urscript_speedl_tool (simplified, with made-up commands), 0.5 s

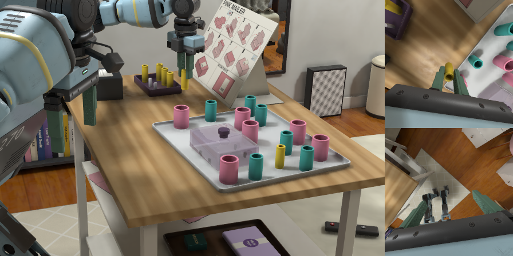R -188 409 960, 0 100 0, -28 0 -96, 110. L -9 566 1780, 1 100 1, 71 0 -70, 21. Base. Camera 698, 1 38 92, 100 -2 0

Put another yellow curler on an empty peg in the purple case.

right: speedl(in_tool([0.000, 0.000, 0.000, 0.00, 0.00, 0.00]), a=5)
right: rq_move(0)
left: speedl(in_tool([0.078, -0.225, 0.004, 0.00, -0.01, 0.00]), a=5)
left: rq_move(212)
set_base([0.000, 0.000, 0.000])
